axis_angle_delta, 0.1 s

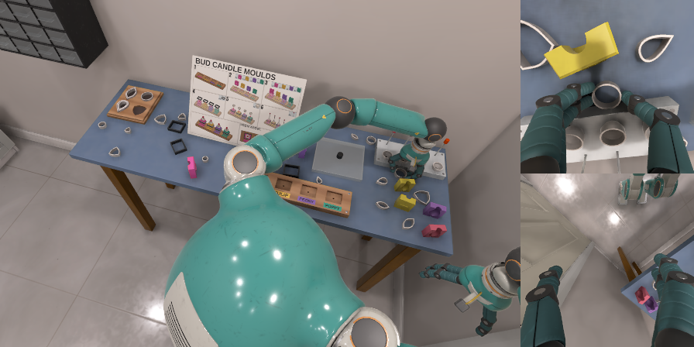R 332 -280 211, 0 0 -100, 0 100 0, 126, tips 0 -75 146, 12 74 147, -12 74 147. L 657 78 18, 1 1 -100, -49 87 0, 37, tips 0 28 146, 12 -25 147, -12 -27 147. Base. Camera -131 -162 929, 32 46 -83, 85 -53 3

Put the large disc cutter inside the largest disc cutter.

right position: 0.0 0.0 0.0
left position: 0.0 0.0 0.0; gripper: 3.5; thumb: 0.0 -0.2 -0.1; index: 0.0 0.1 0.0; middle: 0.0 0.2 -0.1
base: 0.0 0.0 0.0
